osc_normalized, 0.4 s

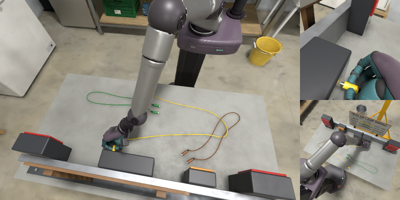R 632 -319 29, 42 3 -91, 7 -100 0, 1, tips 14 34 106, 19 55 109, 6 45 62, -10 43 56, -21 42 51. Base. Camera 753 -103 772, -47 -12 -87, -19 98 -3

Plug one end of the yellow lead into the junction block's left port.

[-0.006, 0.000, -0.009, 0.000, 0.000, 0.000, 1.00, 0.000, 0.000, 0.000, 0.000, 0.000, 0.000, 0.000, 0.000, 0.000, 0.000, 0.000, 0.000, 0.000, 0.000, 0.000, 0.000, 0.000, 0.000]
